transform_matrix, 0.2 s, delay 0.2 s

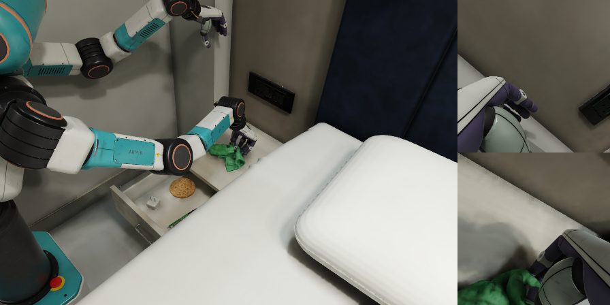R 776 -165 146, -27 8 -96, 92 -28 -28, 3, tips 16 37 123, 21 56 121, 4 55 123, -12 49 119, -28 52 106. L 819 0 512, 26 0 -97, -97 0 -26, 60, tips 15 -10 122, 21 -85 123, 4 -85 123, -12 -86 120, -27 -87 105. Camera 28 -778 1035, 55 48 -69, 69 -73 4
right matrix: 0.290 0.919 -0.267 0.776 0.957 -0.278 0.083 -0.165 0.002 -0.279 -0.960 0.146; gripper: 0.003; thumb: 0.016 0.037 0.123; index: 0.021 0.056 0.121; middle: 0.004 0.055 0.123; ring: -0.012 0.049 0.119; little: -0.028 0.052 0.106
left matrix: -0.001 -0.966 0.258 0.819 -1.000 0.000 -0.002 0.000 0.002 -0.258 -0.966 0.512; gripper: 0.060; thumb: 0.015 -0.010 0.122; index: 0.021 -0.085 0.123; middle: 0.004 -0.085 0.123; ring: -0.012 -0.086 0.120; little: -0.027 -0.087 0.105

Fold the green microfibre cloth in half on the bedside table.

right matrix: 0.291 0.923 -0.252 0.781 0.957 -0.280 0.078 -0.167 0.002 -0.263 -0.965 0.143; gripper: 0.000; thumb: 0.017 0.052 0.116; index: 0.020 0.049 0.119; middle: 0.004 0.052 0.122
left thumb: 0.015 -0.009 0.122; ring: -0.013 -0.086 0.120; little: -0.028 -0.086 0.105
